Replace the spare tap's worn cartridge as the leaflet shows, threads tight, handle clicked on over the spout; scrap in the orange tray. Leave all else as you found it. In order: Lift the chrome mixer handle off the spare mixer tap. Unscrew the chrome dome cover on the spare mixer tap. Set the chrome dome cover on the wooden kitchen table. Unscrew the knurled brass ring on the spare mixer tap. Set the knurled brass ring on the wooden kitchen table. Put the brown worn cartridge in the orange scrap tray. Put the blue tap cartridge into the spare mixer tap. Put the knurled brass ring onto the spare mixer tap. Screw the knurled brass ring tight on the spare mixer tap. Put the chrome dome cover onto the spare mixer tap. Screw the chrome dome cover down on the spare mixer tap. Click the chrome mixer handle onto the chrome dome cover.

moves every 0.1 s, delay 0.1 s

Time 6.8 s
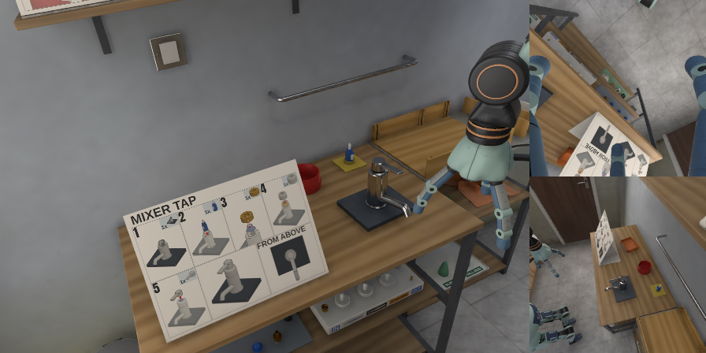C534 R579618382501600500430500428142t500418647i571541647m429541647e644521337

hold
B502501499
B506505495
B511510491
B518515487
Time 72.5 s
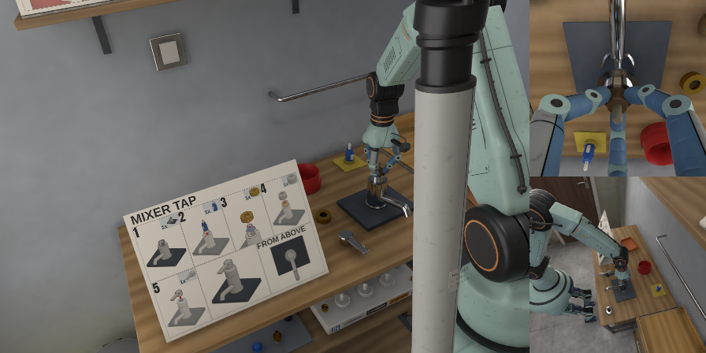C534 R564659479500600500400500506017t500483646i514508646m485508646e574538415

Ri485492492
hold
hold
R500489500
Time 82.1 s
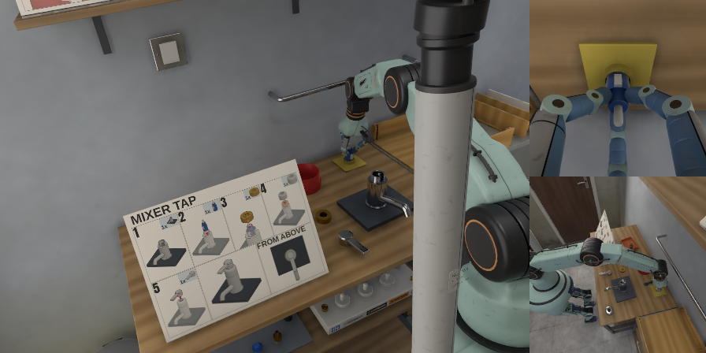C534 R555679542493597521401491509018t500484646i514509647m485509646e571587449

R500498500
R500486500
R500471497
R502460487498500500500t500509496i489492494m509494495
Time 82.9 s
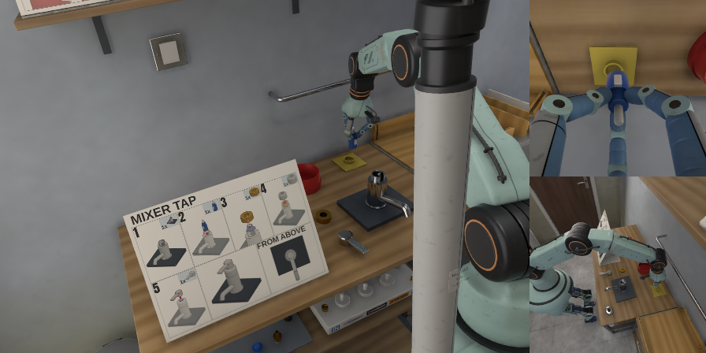C534 R557655529494598517401492508017t500484647i514509647m485509646e572563438

R506475452495499498500i486491492m512493494
R506481449495499499500
R506486447496499499500
R506491446
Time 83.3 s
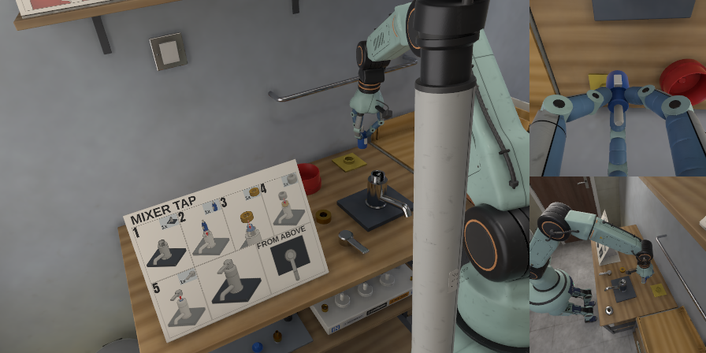C534 R560646508496599512400495507017t500484647i514509647m485509646e574545423

R506493444498499499500
R505495444
R505498449
R504506464499499500500
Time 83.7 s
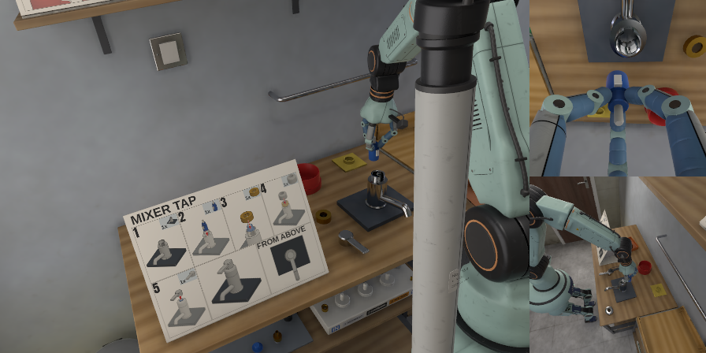C534 R563644484496599512400496506017t500484647i514509647m485509646e576532406

R502513481
R500511493t500509496i488492493m509494495
Rt500508497i490493495m507495497
hold
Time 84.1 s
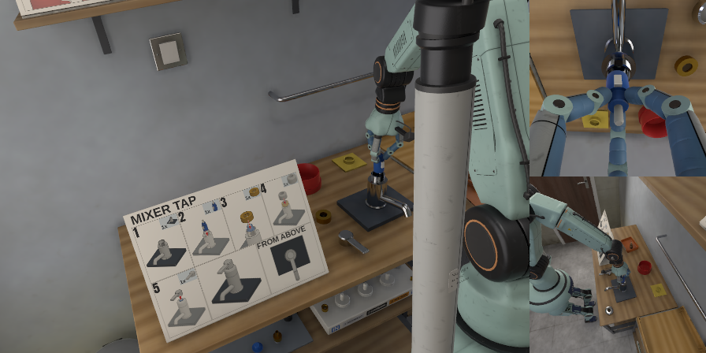C534 R564648479496599511400496506017t500484647i514509647m485509646e576531404

hold
R501505499500498503500i491493495
R502509499501497505500t500507497m507496496
R503512500i492493496m507496497
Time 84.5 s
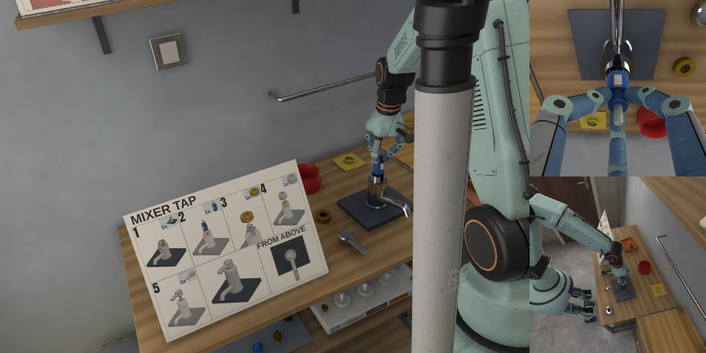C534 R564650479492599511400492503018t500484647i514509647m485509646e576532405

R501513499t500506497i492494496m506496497
R500514500
R500515500
R500514500
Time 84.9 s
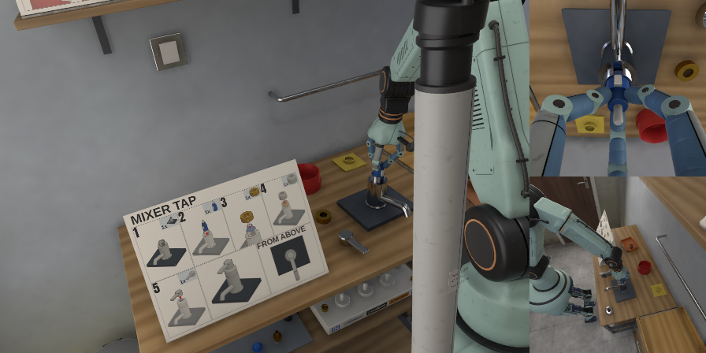C534 R565656479491599511400491503018t500484647i514508647m485509646e576534409

R500513499
R500508499t500507497i491493495m507496497
hold
R500501500t500509496i490492494m509495496
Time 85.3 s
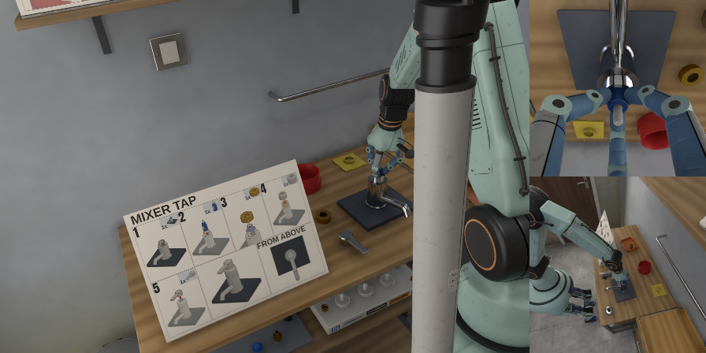C534 R565659479491599512400491503018t500483647i514509647m485509646e576535411

Rt500511495i488491493m511494494
Rt500508497i491493495m509495496
Rt500503499i497498499m503498499
Rt500499500i501501500m499501500
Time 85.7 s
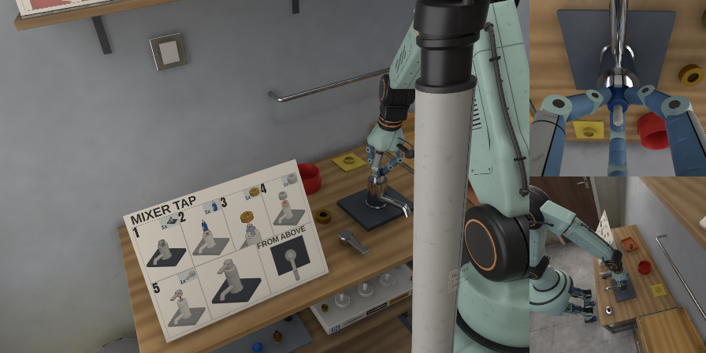C534 R565659479492599512400491503018t500483647i514509647m485509646e576535411

Rt500496500i503502500m497502500
Rt500494500i505503500m496503500
Rt500490500i509504500m492505500
Ri510505500m494503500
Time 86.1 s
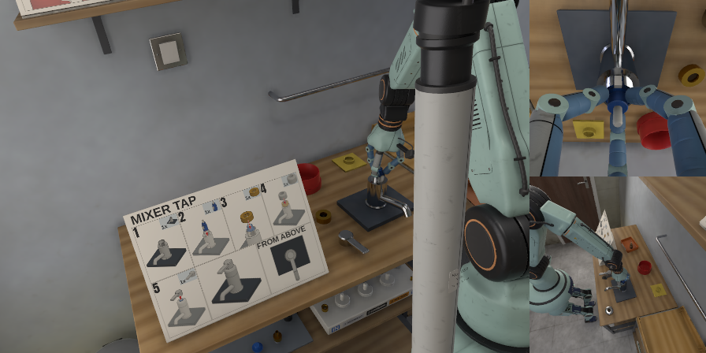C534 R565659479492599511400491503027t500478647i515510646m480511646e576535411

Rt500496499i511505501m498501500
R500498500500499500500t500500499i510504501
R499484501497495498500t500501500i501500501
R497469500494491495500i498498500
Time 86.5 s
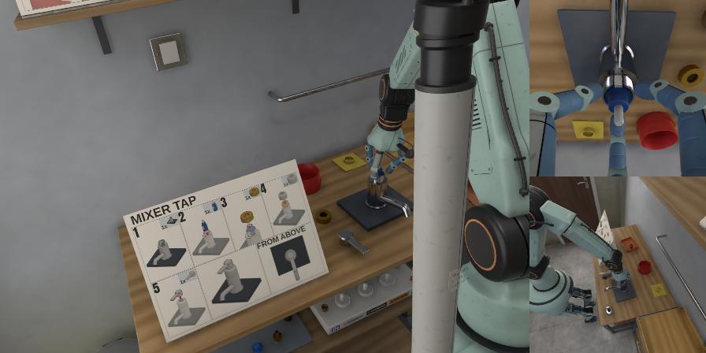C534 R564657479492599509400492500038t500474646i526515646m478513646e576535410

R486467498493486493500i496498500
R472475496493483494500t500493500i504503500m493504500
R456490494495482496500t500488500i509506500m489506500
R447505492498483498500
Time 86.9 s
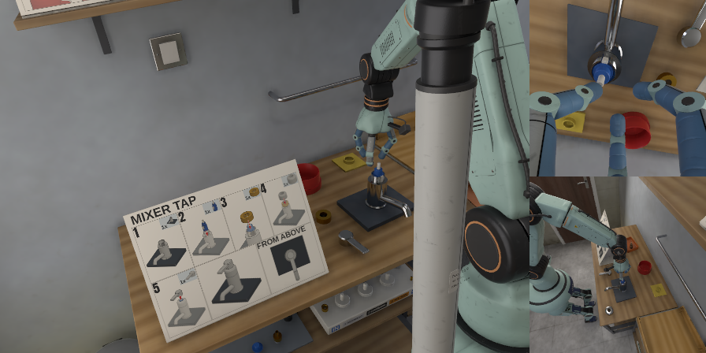C534 R553646476500600500403500476046t500468647i527516647m474515646e571534407

R444512491500483500500t500494500i506503500
R446515491500483501500
R451525492500481501500
R461537493500480501500
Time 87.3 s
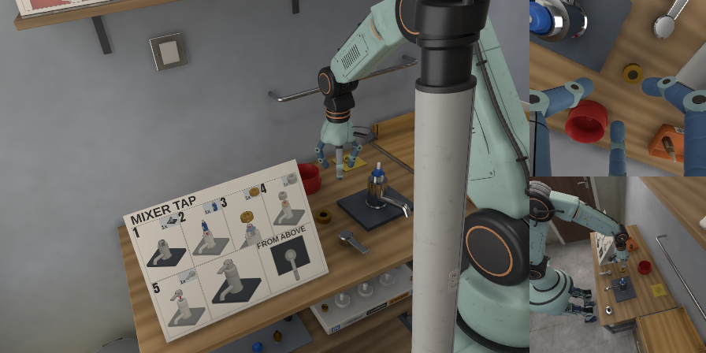C534 R530654472501600500413501451059t500462647i532519647m467518646e561538410

R477548496500481501500
R492553499500484501500
R499547500500490501500
R501535500500495501500
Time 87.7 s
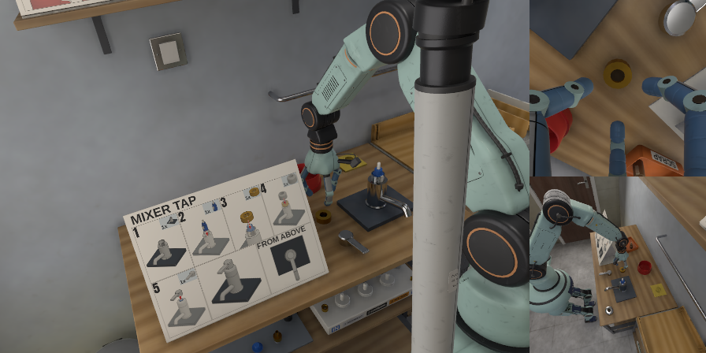C534 R524675471501600499427500432059t500462647i533519647m467519646e553549419

R501519499
hold
R500500500501500500500
hold
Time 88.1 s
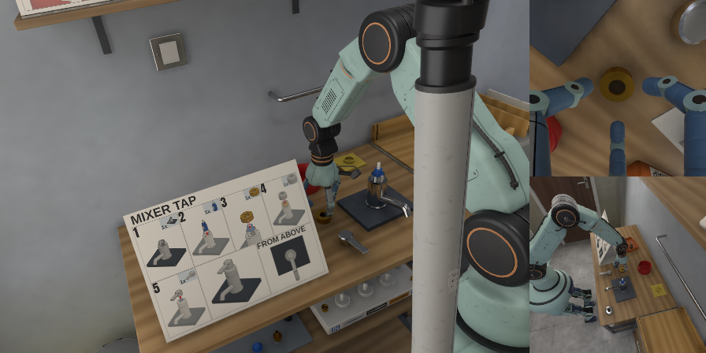C534 R524680470500600500428500431059t500462647i533519647m467519646e552551421

hold
R500511500
R500521501
R500525501
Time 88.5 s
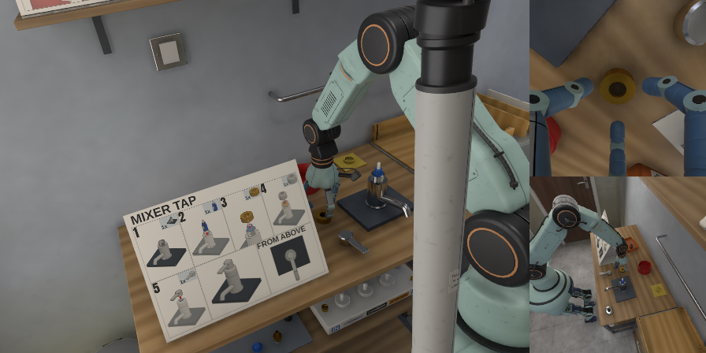C534 R524684471500600500428500431059t500462647i533519647m467519646e551554423

R500522501
R500513500
hold
R500500500
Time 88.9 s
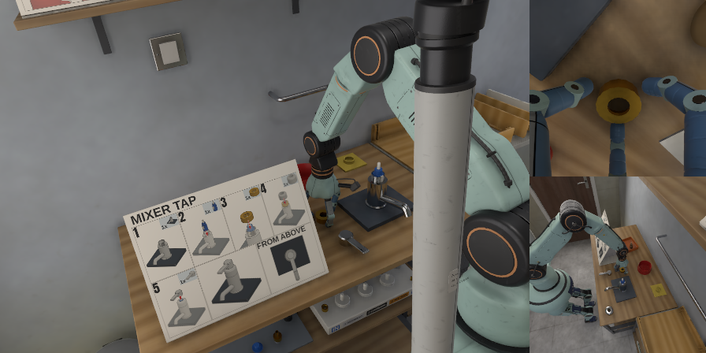C534 R524690471500600500428500431059t500462647i533519647m467519646e550558426

Rt500506500i495497500m505498500
Rt500512500i490494500m510495500
Rt500502500i498499500m502499500
Rt500507498i491495497m509495498
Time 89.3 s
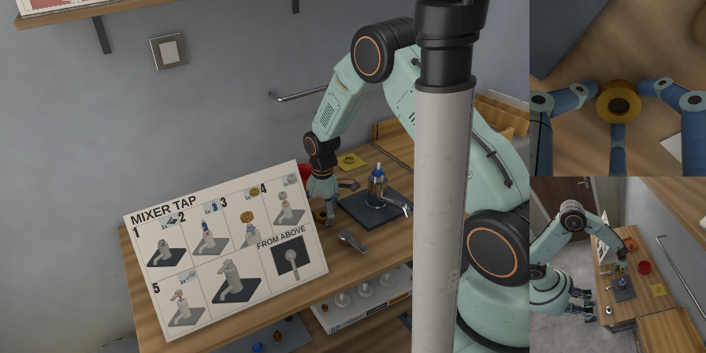C534 R524690471500600500428500431045t500470647i527515647m473516646e550558426

Rt500504499i496498499m503498499
Rt500511497i488493496m511494496
Rt500516495i482490493m517490493
Rt500517494i479488491m520488491
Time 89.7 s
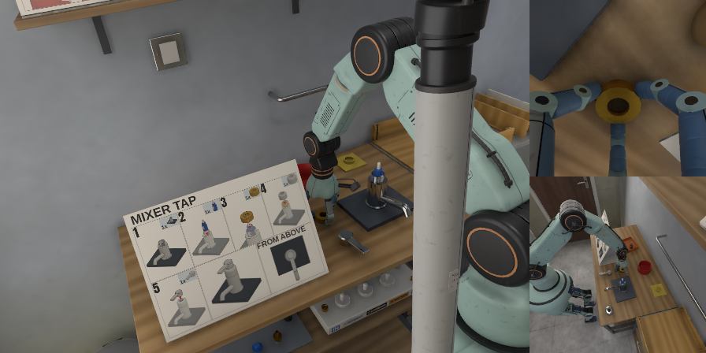C534 R524690471500600500428500431042t500472646i525514646m474515646e550558426

Rm520488491
hold
Ri481488491
hold
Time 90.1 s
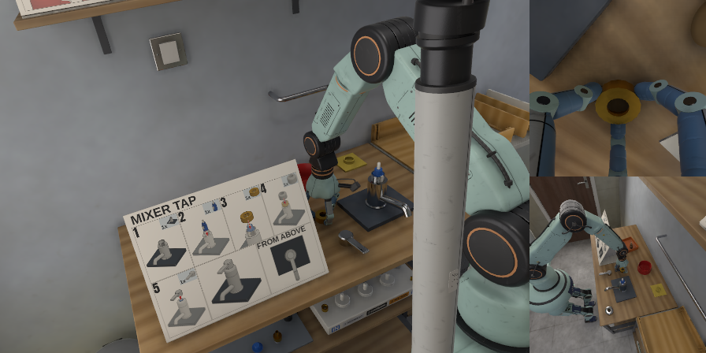C534 R524690471500600500428500431041t500472646i524514646m475515646e550558426

hold
R500484500500499500500
R500466500500498500500
R500453499500492500500
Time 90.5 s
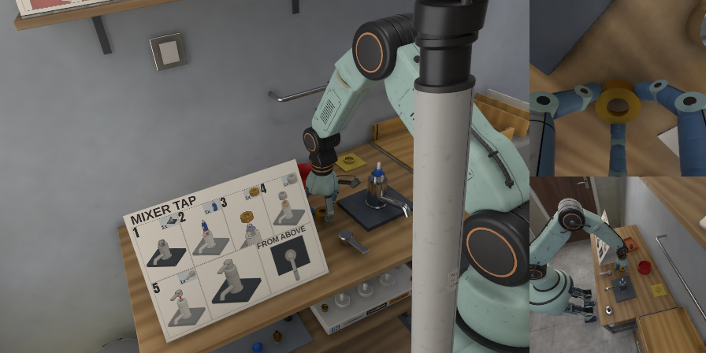C534 R524683471500600500429500430041t500472646i524514646m475515646e551553423

R502446500500486500500
R505443501500483500500
R511444502499481500500
R525452504499479499500
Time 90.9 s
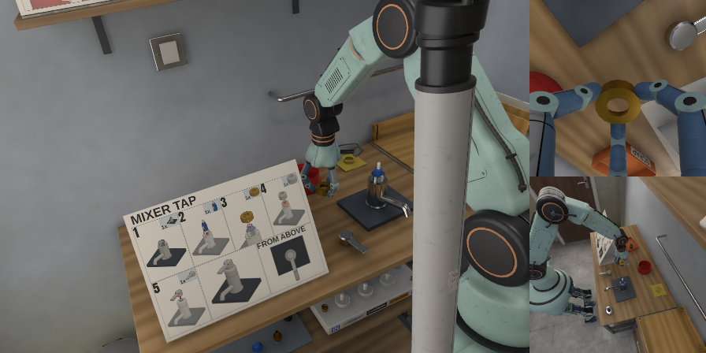C534 R526659471500600500448500415041t500472646i524514646m475515646e559541412

R540461507500479499500
R550474509500480500500
R555484510499482500500
R557489510500482499500
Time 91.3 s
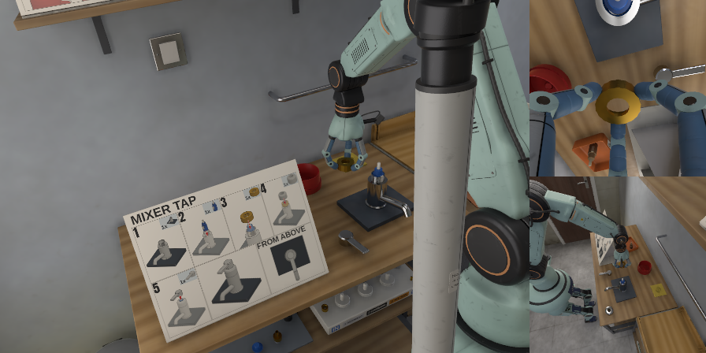C534 R547646476499600500476500403041t500472646i524514646m475515646e569534407

R553492509500483499500
R540502507500486499500
R522512504500489499500
R509510502500493499500
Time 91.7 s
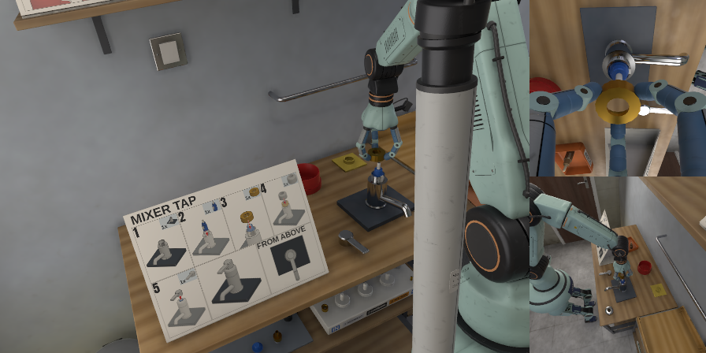C534 R564647479499600500497500400041t500472646i524514646m475515646e575534409

hold
hold
hold
R500510500
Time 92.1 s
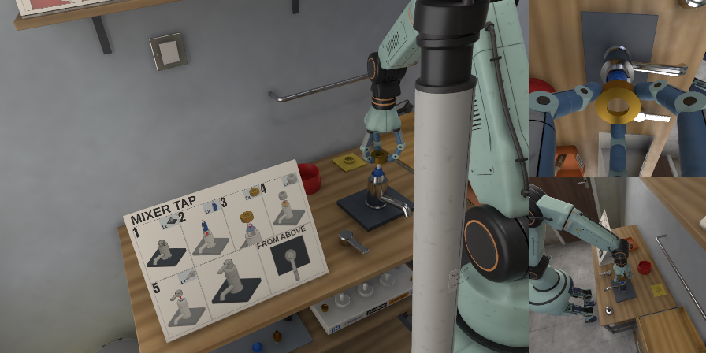C534 R564647479500600500500500400041t500472646i524514646m475515646e575534409

R499520500
R499523500
R500520500
R500516499
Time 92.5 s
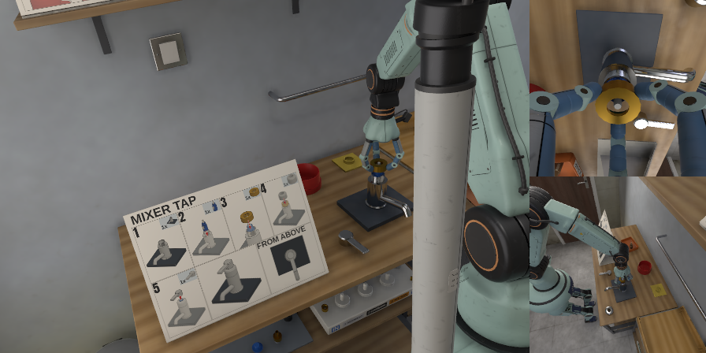C534 R564656479500600500500500400041t500472646i524514646m475515646e574537414

R500512500
R500510500
R500508500
R500505499
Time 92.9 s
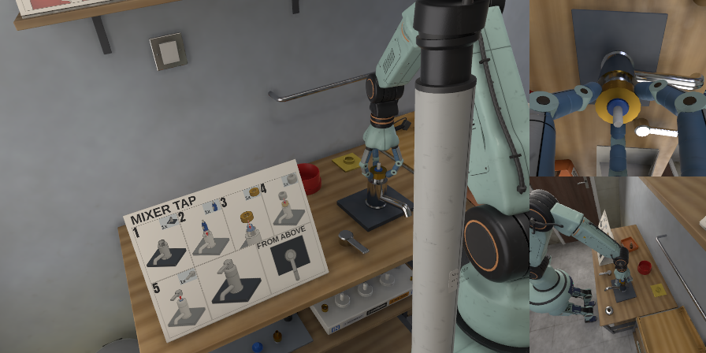C534 R564661479500600500500500400041t500472646i524514646m475515646e573539416

hold
Rt500517493i480490491m519489492
hold
R500502499500504500500
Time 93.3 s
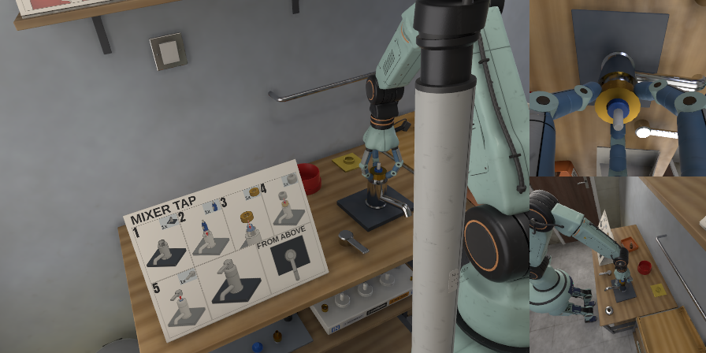C534 R564661479500600500500500400041t500472646i524514646m475515646e573539416

R500502499500522500500
R500501499500541500500
R500502499499551500500
R500502499499552500500
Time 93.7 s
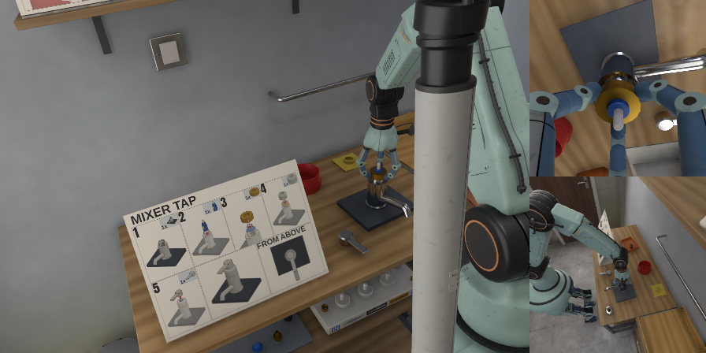C534 R564661479500600500450500413041t500472646i524514646m475515646e573539416

R500501499500552500500
R499502499500553501500
R499502499500553501500
R500501500500553500500
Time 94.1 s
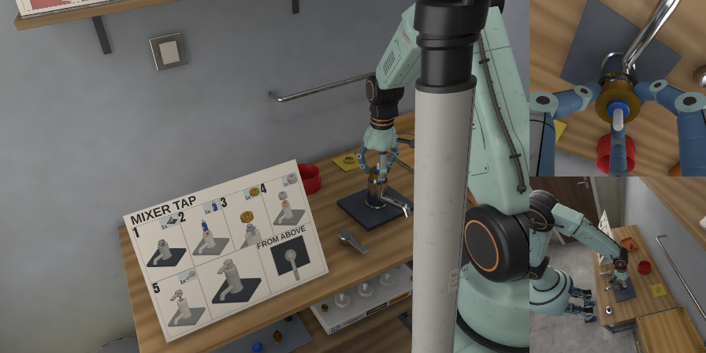C534 R564661479500600501403500474041t500473646i524514646m475515646e573539416

R500502500500552500500
R499502500500553501500
R500501500500552501500
R500502500500552501500
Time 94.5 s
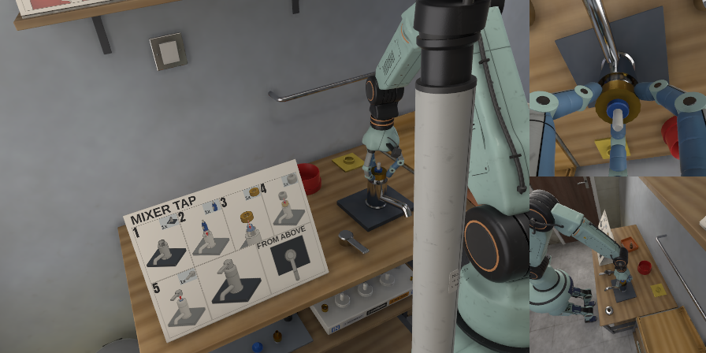C534 R564661479500600500413500549041t500473646i524515646m475516646e573539416

R500502500500553500500
R500501500500552500500
R500501501500553501500
R500502501500553501500
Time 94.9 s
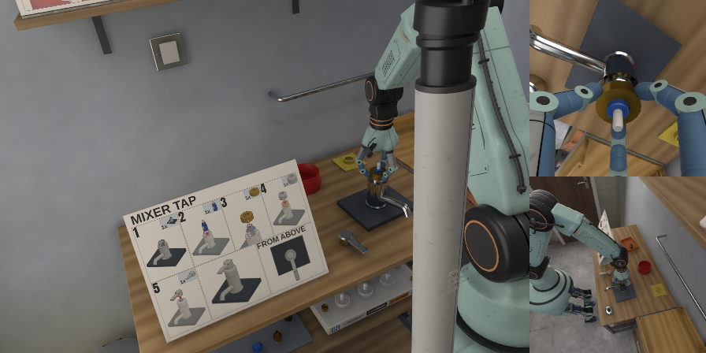C534 R564661479500600500474500596041t500473646i524515646m475516646e573539416

R501501500500552500500
R501501500500553500500
R501502500500552501500
R501502500500552501500
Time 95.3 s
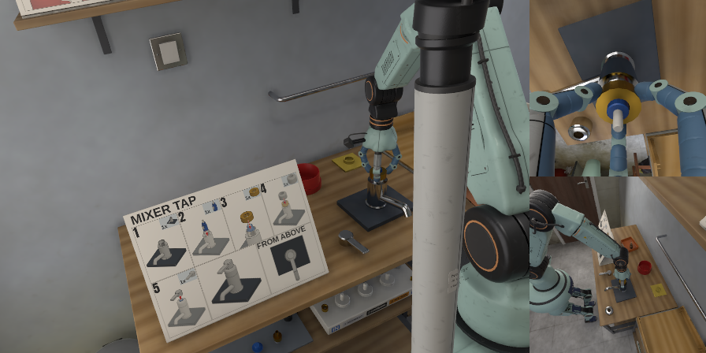C534 R564661479500600500549500587041t500473646i524514646m475516646e573539416

R501501500500553500500
R501501500500553500500
R501502500500552500500m518487492
R501502499500552500500
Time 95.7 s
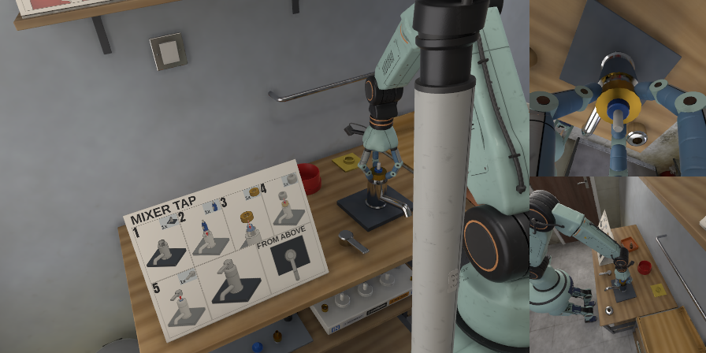C534 R564661479500600500596500527041t500473646i525514646m475516646e573539416

R501501499500552500500
R501501499500552500500
R501502499500552500500
R501502499500553500500
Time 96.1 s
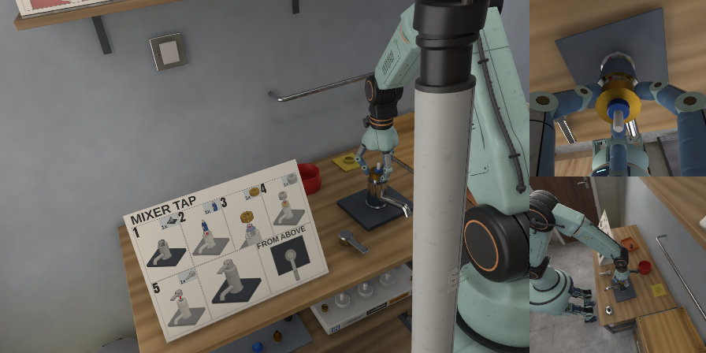C534 R564662479500600500587500451041t500473646i524514646m475515646e573539416

R501501499500552500500
R501502499500549500500
R500502499500531500500
hold
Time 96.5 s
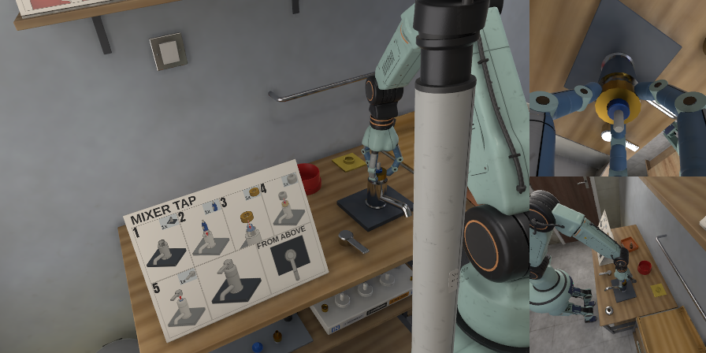C534 R564662479500600500540500408041t500473646i524514646m475515646e573539416

hold
hold
Rt500508497i489495496m510493496
R500502499500498500500t500499500i499500500m501500500
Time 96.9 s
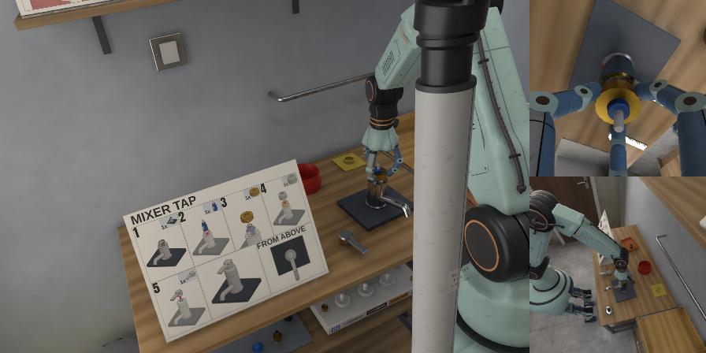C534 R564662479500600500538500408041t500472646i524514646m475515646e573539416

Rt500498500i502501500m498501500
R500501499500494500500t500496500i503502500m497502500
R500501499500476500500t500495500i505503500m495503500
R500500500500458500500t500495500i505503500
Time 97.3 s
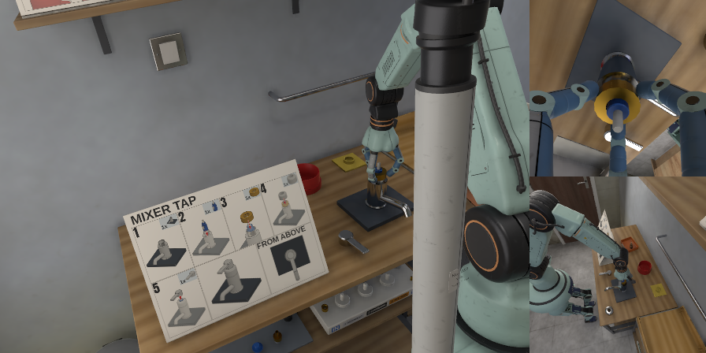C534 R564662479500600500554500416049t500468646i528516646m472517646e573539416

R500500500500450500500i503502500m497501500
R500500500500448500500
R500500500500448499500
R500500500500448499500
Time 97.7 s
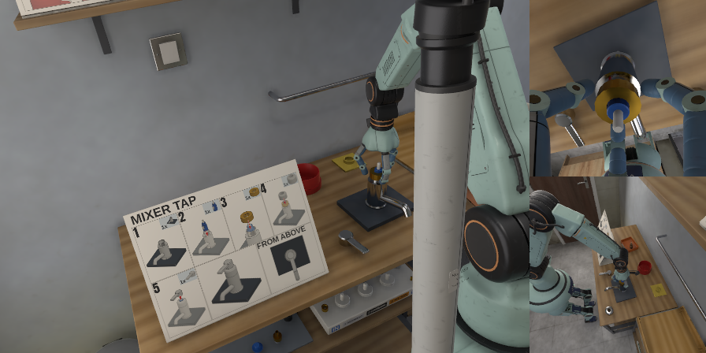C534 R564662479500600500598500478055t500464646i530518646m469518646e573539416

R500500500500448500500
R501500500500448500500
R501500500500448500500
R500500500500448500500
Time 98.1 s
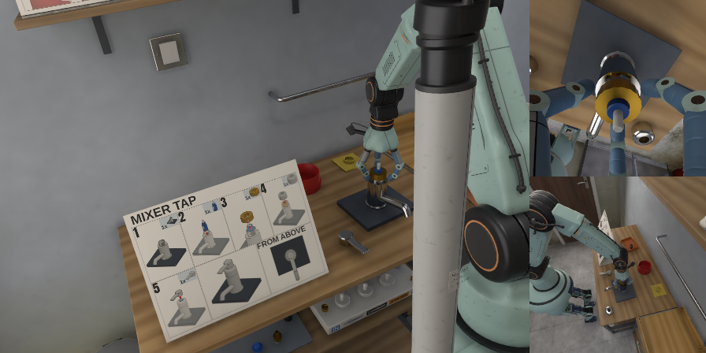C534 R564662479500600500584500554055t500464646i530518646m469518646e573539416

R500500500500448500500
R500500500500447499500
R500500500500448499500
R499500500499448500500
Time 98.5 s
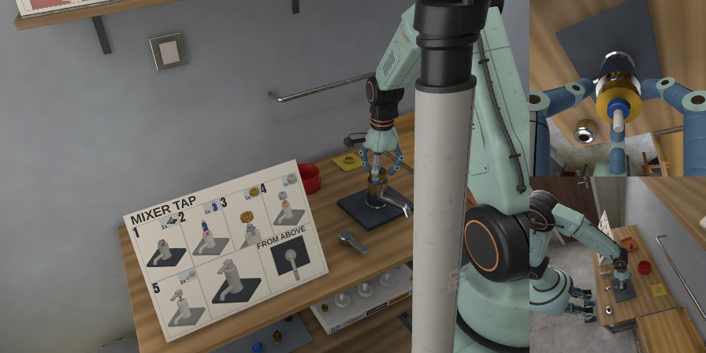C534 R564662479500600501521499598055t500464646i530518646m469518646e573539416

R500500500499447500500
R500500501500449500500
R500500500500449500500
R500500500500448499500
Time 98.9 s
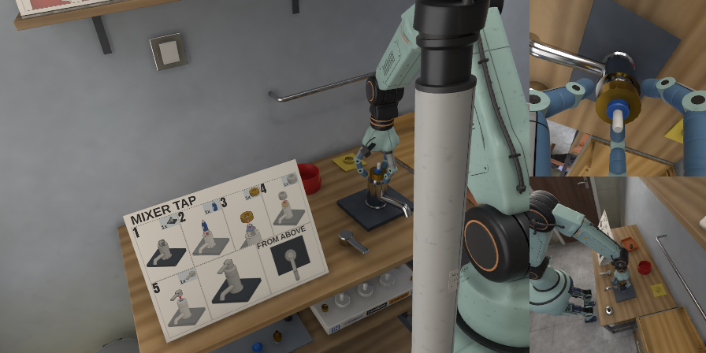C534 R564662479500600500445500584055t500464646i530518646m469518646e573540416

R500500500500447499500
R500500500500447500500
R500500500500447500500
R500500500500448500500t500505500i496497500m504498500
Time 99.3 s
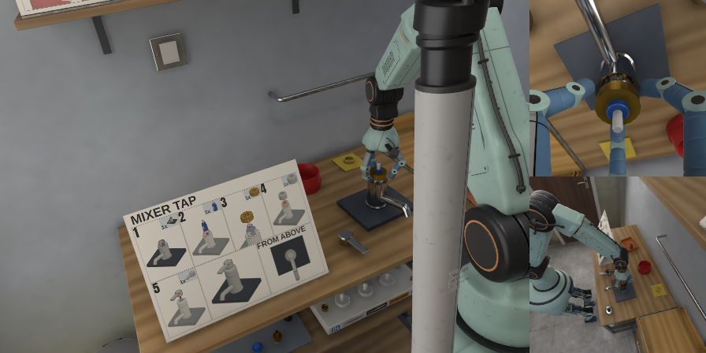C534 R564662479500600500402500518055t500464646i530518646m469518646e573539416

R500500500500449500500t500502500i498498500m502499500
R500501500500452500500t500508498i490494497m510494497
R500500500500469500500t500504500i496498500m503498500
R500500500500488500500m503499501
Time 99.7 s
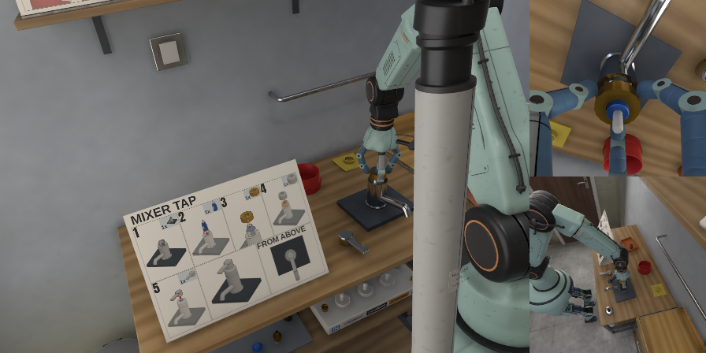C534 R564662479500600500411500454044t500470646i525515645m473515645e573540416

R500500500500497500500t500501500i498498500m503499500
R500500500500498500500t500509497i488492495m513494495
Rt500516494i480487490m522488490
Rt500518493i478486489m523487489
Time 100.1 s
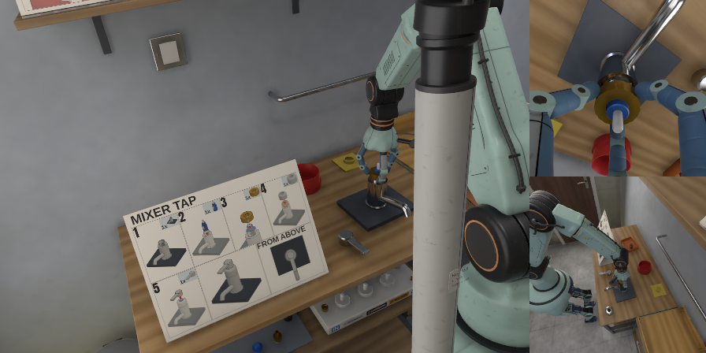C534 R564662479500600500413500451041t500471646i524514645m475515646e573540416

Rt500517493i479487489
hold
R500500500500504500500
R500500500500522500500
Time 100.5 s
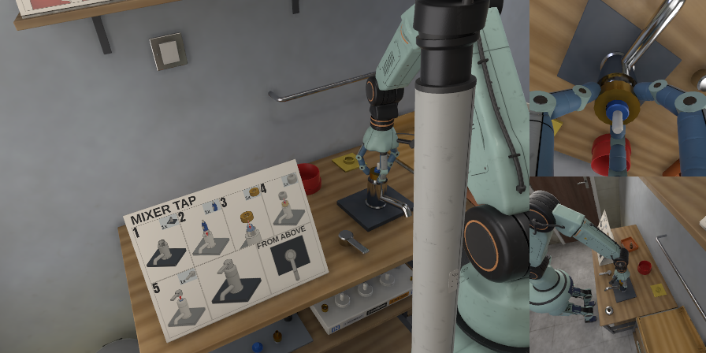C534 R564662479500600500412500453040t500471646i524513645m475515645e573540416

R500500500500542500500
R500500500500551500500
R500500500500553500500
R500500500500554500500i478489489m521486489
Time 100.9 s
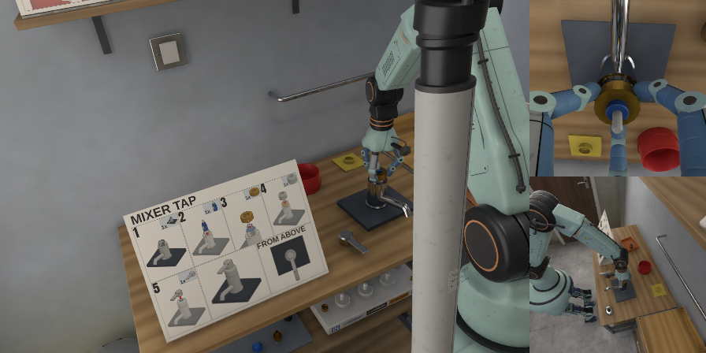C534 R564662479500600500402500521040t500471646i524513645m476515645e573540416

R501500500500554500500
R501500500500554500500
R501500500500552500500
R501500500500552501500
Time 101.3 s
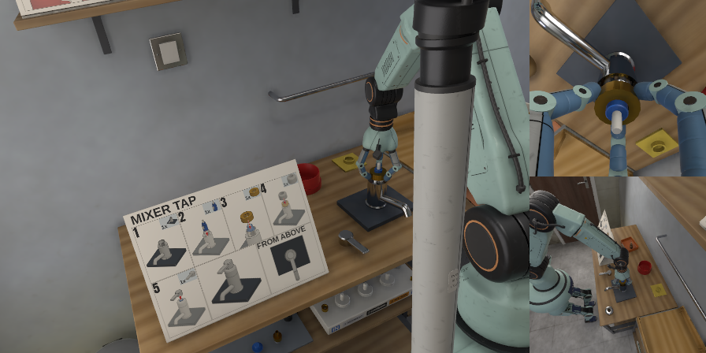C534 R564662479501600500448500586040t500472645i524514645m476515645e573540417

R501500499500553501500
R501499499500553500500
R501500499500552500500
R501500499500552500500
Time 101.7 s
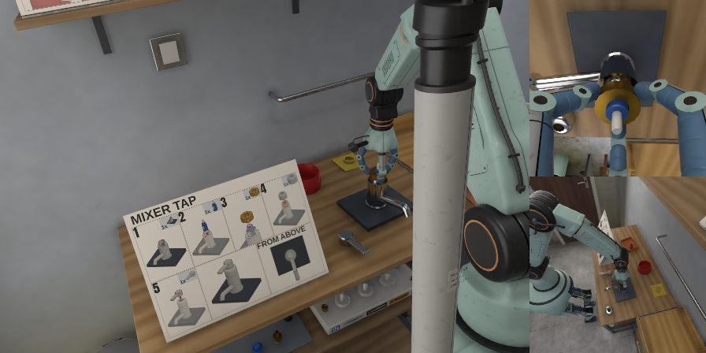C534 R564662479500600500526500597040t500472645i524514645m476515645e573540417

R501499499500553500500
R501500499500553500500t500516494i477489489m520485489
R501500499500554500500
R500499499500553500500
